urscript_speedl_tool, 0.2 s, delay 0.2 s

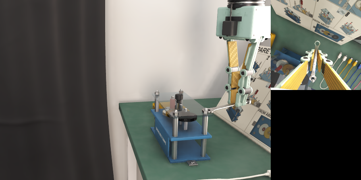R 281 217 755, 0 100 0, 48 0 -87, 12. Base. Camera 370, 0 25 97, 100 0 0

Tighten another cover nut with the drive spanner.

speedl(in_tool([-0.015, 0.007, 0.002, 0.00, 0.00, 0.00]), a=5)
rq_move(255)
set_base([0.000, 0.000, 0.00])
